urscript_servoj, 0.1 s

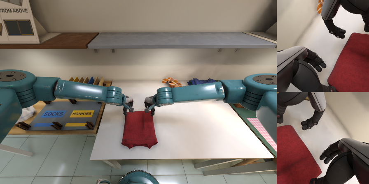R joints 93 30 -109 108 49 -59 74, 482 -72 840, -13 -4 -99, 93 34 -14, 51, tips 15 14 124, 21 79 125, 4 80 125. L joints 95 28 -111 106 50 -58 75, 484 64 841, -14 5 -99, -93 34 14, 50, tips 15 -14 124, 21 -79 126, 4 -80 126. Torso joints 283. Base. Head 0 46. Camera 159 0 1339, 70 0 -72, 0 -100 0
servoj([1.6165, 0.5169, -1.9024, 1.8771, 0.8491, -1.0334, 1.2861]) # right
rq_move(121) # right
set_thumb([0.015, 0.014, 0.124]) # right
set_index([0.021, 0.079, 0.125]) # right
set_middle([0.004, 0.080, 0.125]) # right
servoj([1.6549, 0.4800, -1.9432, 1.8549, 0.8760, -1.0073, 1.3057]) # left
rq_move(121) # left
set_thumb([0.015, -0.014, 0.124]) # left
set_index([0.021, -0.079, 0.126]) # left
set_middle([0.004, -0.080, 0.126]) # left
set_torso([0.283])
set_base([0.000, 0.000, 0.0000])
set_head([-0.0007, 0.7986])

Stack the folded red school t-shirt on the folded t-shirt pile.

servoj([1.6095, 0.5146, -1.9037, 1.8686, 0.8420, -1.0280, 1.2854]) # right
rq_move(120) # right
set_index([0.021, 0.080, 0.125]) # right
servoj([1.6468, 0.4769, -1.9444, 1.8532, 0.8645, -1.0065, 1.3117]) # left
rq_move(120) # left
set_index([0.021, -0.080, 0.126]) # left
set_head([-0.0007, 0.7959])
